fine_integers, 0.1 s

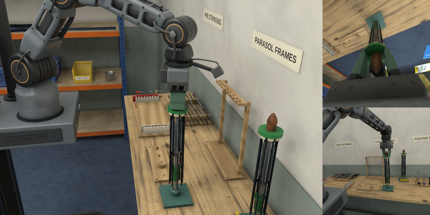R 482 -308 321, 0 0 -100, -28 -96 0, 36. Camera 296 -1070 654, 17 90 -41, 98 -18 0
48244,-30803,32099,31075,-4376,-34,3641

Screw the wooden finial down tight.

48246,-30805,32292,31068,-4390,-41,6041
